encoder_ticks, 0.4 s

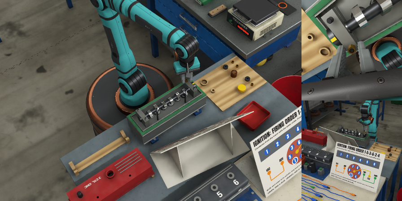R joints -7 -16 109 0 86 -149, 491 57 164, 0 0 -100, -39 -92 -1, 23. Camera 1324 -681 1553, -49 31 -81, 61 79 -7
1963,1869,3288,2051,3032,349,23

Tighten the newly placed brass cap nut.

1961,1870,3288,2047,3035,342,1
